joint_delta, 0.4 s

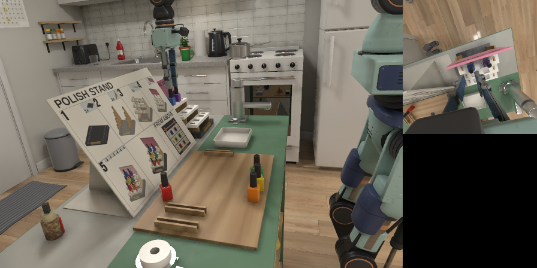R joints 2 58 -3 53 3 68 0, 694 -31 200, 1 0 -100, -7 -100 0, 29. Torso joints 442. Base. Camera 271 905 376, 31 -88 -35, -95 -30 -8

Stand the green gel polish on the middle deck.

R434352476734512418638500 B500500500
